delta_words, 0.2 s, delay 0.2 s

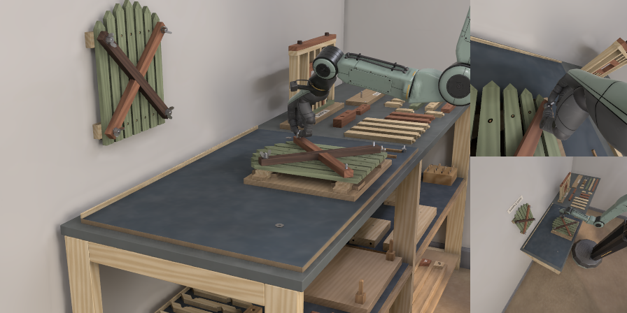R 179 503 1819, -1 100 0, -35 0 94, 6, tips 23 38 128, 24 74 130, 8 52 90, -14 49 80. Base. Camera 580, -1 29 96, 100 2 0

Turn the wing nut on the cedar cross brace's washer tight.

R near 2 cw 33 tipright 1 close 2t500502500i499499500m500500500r501500500 B500500500
